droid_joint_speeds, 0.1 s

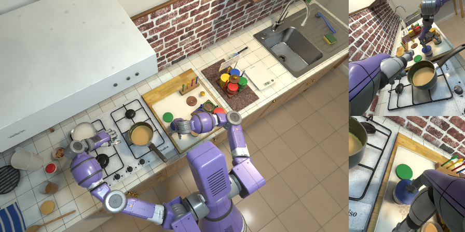R joints 108 32 -76 111 63 -102 88, 490 -62 118, -20 6 -98, 94 -26 -21, 88, tips 15 -5 124, 24 97 127, 6 99 126, -10 40 66. L joints 148 47 -119 46 -30 92 109, 558 333 300, 0 -10 -100, -31 95 -9, 0, tips 65 -95 80, 23 -80 105, 5 -84 111, -13 -79 106. Torso joints 440. Base. Camera 114 193 1411, 34 -20 -92, -51 -86 1

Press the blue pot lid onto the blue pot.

[-0.02, 0.01, -0.01, 0.00, -0.02, 0.02, 0.00, 0.08, 0.000, 0.000, 0.000, 0.000, 0.000, 0.000, 0.000, 0.000, 0.000, 0.000, 0.000, 0.000, 0.00, 0.00, 0.00, 0.00, 0.00, 0.00, 0.00, 1.00, 0.000, 0.000, 0.000, 0.000, 0.000, 0.000, 0.000, 0.000, 0.000, 0.000, 0.000, 0.000, 0.000, 0.000, 0.000, 0.00]
